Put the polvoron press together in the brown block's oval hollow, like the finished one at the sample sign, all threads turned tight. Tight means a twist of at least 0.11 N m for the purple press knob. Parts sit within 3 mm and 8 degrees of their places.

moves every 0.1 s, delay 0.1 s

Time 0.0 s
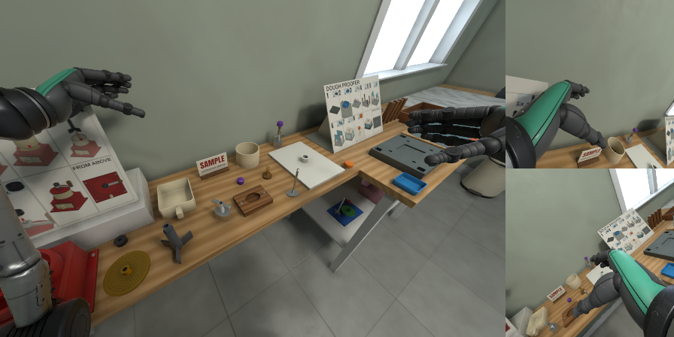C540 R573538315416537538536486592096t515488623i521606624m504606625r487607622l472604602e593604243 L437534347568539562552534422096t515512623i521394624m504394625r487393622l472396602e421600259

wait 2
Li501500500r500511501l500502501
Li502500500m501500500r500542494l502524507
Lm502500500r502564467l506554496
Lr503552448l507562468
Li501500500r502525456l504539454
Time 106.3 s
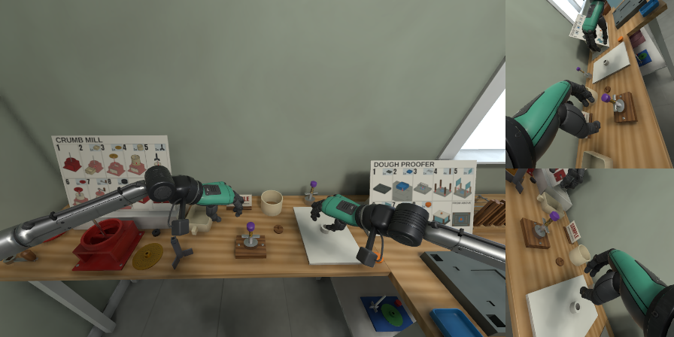C533 R558610342500592538432472568029t515525624i524569625m507569626r491540566l479539559e629557245 L482602339506597525410516459040t515481624i524425626m506426625r490460566l478461559e390564271

L474498489507484496500
L474497489505484495500
L474495489503484495500
L474493490501484495500
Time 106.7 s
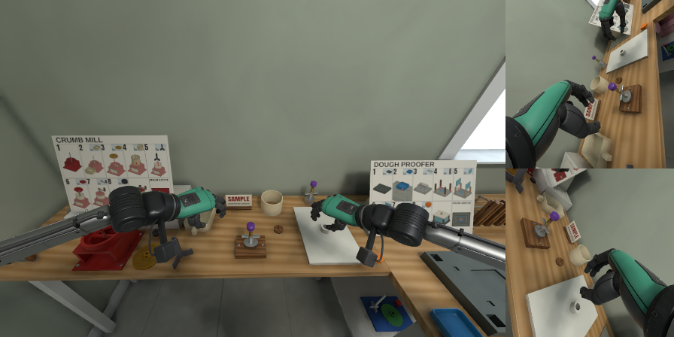C533 R558610342500592538432472568029t515525624i524569625m507569626r491540566l479539559e629557245 L471601335506594535423527441040t515481624i524425626m506426625r490460566l478461559e382561257

L475492491500485496500
L479493492499487497500
L485495494499491497500
L492498497499495498500
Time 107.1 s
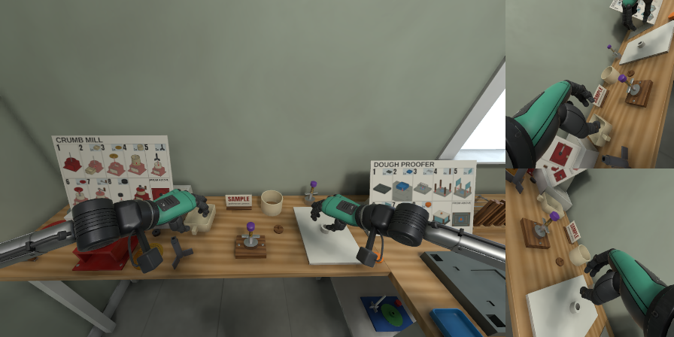C533 R558610342500592538432472568029t515525624i524569625m507569626r491540566l479539559e629557245 L462598331504593536439531427040t515481624i524425626m506426625r490460566l478461559e377554246

hold
hold
hold
hold
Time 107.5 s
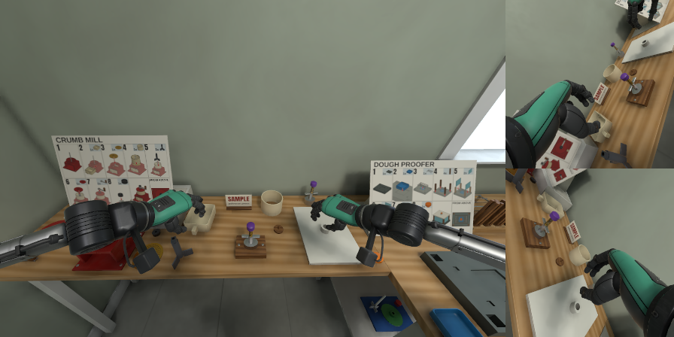C533 R558610342500592538432472568029t515525624i524569625m507569626r491540566l479539559e629557245 L460597330504593536441531426040t515481624i524425626m506426625r490460566l478461559e376553244

L500499500
hold
hold
hold
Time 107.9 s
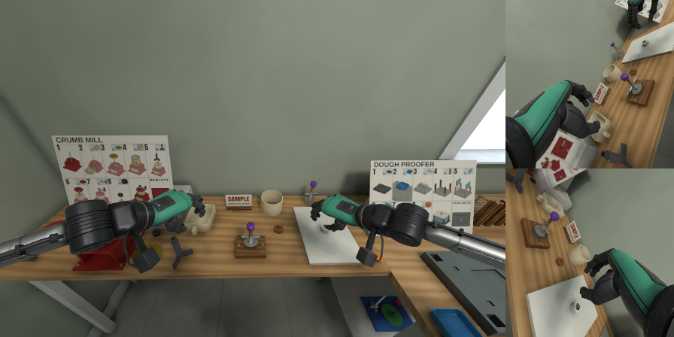C533 R558610342500592538432472568029t515525624i524569625m507569626r491540566l479539559e629557245 L460597331504593535441531426040t515481624i524425626m506426625r490460566l478461559e376553244

hold
hold
hold
hold
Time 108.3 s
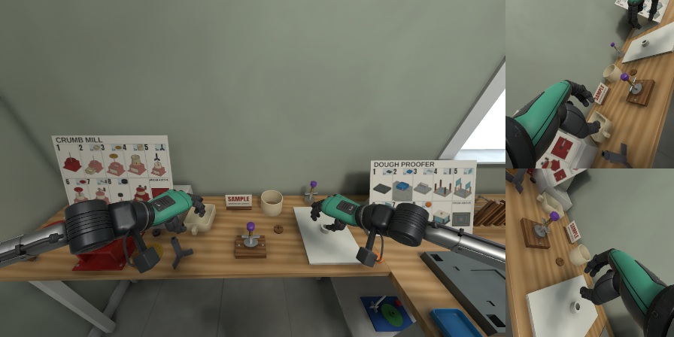C533 R558610342500592538432472568029t515525624i524569625m507569626r491540566l479539559e629557245 L460597331504593535441531426040t515481624i524425626m506426625r490460566l478461559e376553244

done
